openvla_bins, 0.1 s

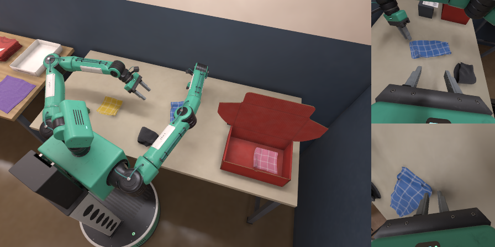R 31 -169 1497, -28 74 62, 61 -36 71, 22. L -230 -174 1329, 66 57 48, -30 79 -53, 60. Base. Camera 2019, 1 -54 -84

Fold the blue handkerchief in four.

128 128 128 129 128 128 51 128 128 128 128 128 128 139 128 128 128
